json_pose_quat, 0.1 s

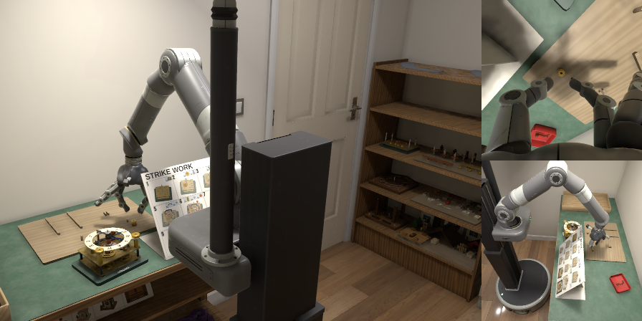R 654 11 87, 4 4 -100, 72 69 6, 29, tips 0 -28 176, 30 125 157, 0 25 179, -30 125 157. Base. Camera -746 699 842, 71 -61 -35, -65 -76 3
{"arm": {"position": [0.654, 0.011, 0.087], "rotation": [0.011, 0.395, 0.918, 0.027], "gripper": 0.029, "thumb": [0.000, -0.028, 0.176], "index": [0.030, 0.125, 0.157], "middle": [0.000, 0.025, 0.179], "ring": [-0.030, 0.125, 0.157]}, "base": [0.000, 0.000, 0.000]}

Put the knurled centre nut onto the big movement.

{"arm": {"position": [0.654, 0.011, 0.070], "rotation": [0.015, 0.392, 0.920, 0.028], "gripper": 0.030, "thumb": [0.000, -0.027, 0.176], "index": [0.030, 0.126, 0.157], "ring": [-0.030, 0.124, 0.157]}}
